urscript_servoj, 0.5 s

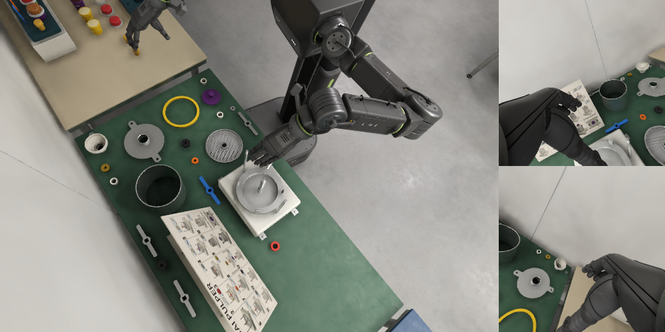R joints 115 20 -94 83 80 -81 65, 590 -25 1186, 0 0 -100, 100 0 0, 81, tips 13 -10 103, 18 89 104, 3 89 105, -11 90 102, -24 88 86. L joints 47 100 -23 114 99 -70 39, 429 403 1171, 4 -28 -96, -98 -21 2, 81, tips 13 10 103, 18 -89 104, 3 -90 105, -11 -90 102, -24 -88 86. Torso joints 731. Base. Camera 655 651 1844, -22 -29 -93, -90 44 7
servoj([2.0047, 0.3430, -1.6364, 1.4503, 1.3877, -1.4134, 1.1284]) # right
rq_move(0) # right
set_thumb([0.013, -0.010, 0.103]) # right
set_index([0.018, 0.089, 0.104]) # right
set_middle([0.003, 0.089, 0.105]) # right
set_ring([-0.011, 0.090, 0.102]) # right
set_little([-0.024, 0.088, 0.086]) # right
servoj([0.8123, 1.7519, -0.4049, 1.9944, 1.7272, -1.2270, 0.6825]) # left
rq_move(0) # left
set_thumb([0.013, 0.010, 0.103]) # left
set_index([0.018, -0.089, 0.104]) # left
set_middle([0.003, -0.090, 0.105]) # left
set_ring([-0.011, -0.090, 0.102]) # left
set_little([-0.024, -0.088, 0.086]) # left
set_torso([0.731])
set_base([0.000, 0.000, 0.0000])

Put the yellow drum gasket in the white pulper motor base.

servoj([2.0067, 0.3442, -1.6414, 1.4548, 1.3886, -1.4101, 1.1323]) # right
servoj([1.1524, 1.4672, -0.8046, 2.0987, 1.5489, -1.2387, 0.8720]) # left
set_torso([0.732])
